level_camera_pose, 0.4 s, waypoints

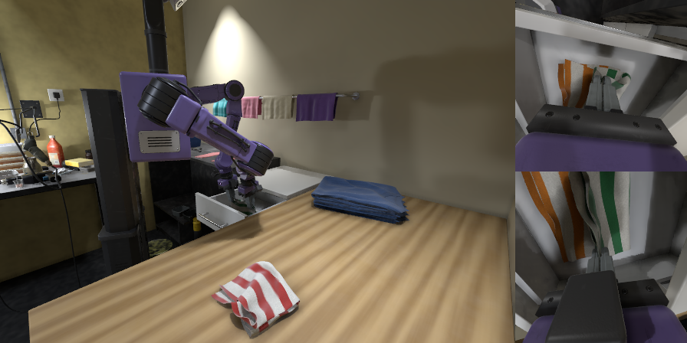R -30 453 1047, 9 98 17, 68 -19 71, 5. L -133 455 1141, 16 98 9, 68 -18 71, 6. Base. Camera 1230, 0 26 97, 100 -1 0
R492613512509598517568481571005 L467614535516598509568482571006 B500500500

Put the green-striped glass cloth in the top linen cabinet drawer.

R485620504510598518568480571000 L459620528517598510568481571000
